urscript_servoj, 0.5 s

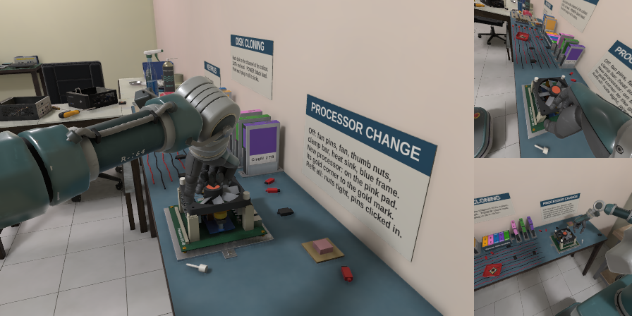R joints 87 69 -85 97 118 -65 -20, 505 -221 129, -25 19 -95, 66 75 -3, 13, tips 15 27 125, 16 66 126, 7 43 74, -10 40 66, -22 39 60. Torso joints 607. Base. Camera 371 -772 429, 34 86 -38, 93 -37 -1
servoj([1.5215, 1.2007, -1.4854, 1.6941, 2.0533, -1.1324, -0.3460])
rq_move(221)
set_thumb([0.015, 0.027, 0.125])
set_index([0.016, 0.066, 0.126])
set_middle([0.007, 0.043, 0.074])
set_ring([-0.010, 0.040, 0.066])
set_little([-0.022, 0.039, 0.060])
set_torso([0.607])
set_base([0.000, 0.000, 0.0000])

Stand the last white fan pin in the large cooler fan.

servoj([1.3772, 1.2265, -1.4553, 1.4552, 2.2795, -1.2569, -0.6200])
set_index([0.015, 0.066, 0.126])
set_ring([-0.010, 0.040, 0.065])
set_little([-0.021, 0.039, 0.060])
set_base([0.000, 0.000, 0.0002])
